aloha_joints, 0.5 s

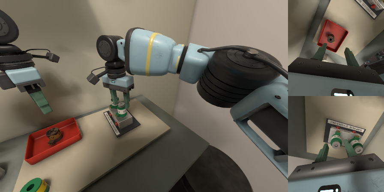R joints 148 0 -97 57 112 -96 93, 591 16 132, 0 0 -100, 60 80 0, 50. L joints 149 41 -87 86 107 -109 3, 551 254 182, -1 0 -100, -71 -71 1, 58. Torso joints 259. Base. Camera 247 -17 363, 85 -16 -51, -19 -98 0
[2.596, 0.715, -1.514, 1.493, 1.864, -1.909, 0.054, 0.53, 2.584, -0.002, -1.700, 0.987, 1.959, -1.676, 1.630, 0.45, 0.259, 0.000, 0.000, 0.000]

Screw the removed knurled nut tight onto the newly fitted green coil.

[2.595, 0.713, -1.515, 1.491, 1.863, -1.909, 0.054, 0.53, 2.651, -0.001, -1.648, 0.824, 1.957, -1.818, 1.501, 0.73, 0.259, 0.000, 0.000, 0.000]
